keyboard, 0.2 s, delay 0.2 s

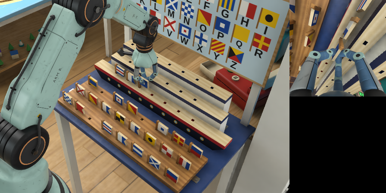R 18 859 997, 3 100 3, 69 -4 72, 3, tips 0 -13 145, 6 6 143, -5 6 143. Base. Camera 1733, 2 69 72, 100 -2 0

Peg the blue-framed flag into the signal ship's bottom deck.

> f5 w1 z2
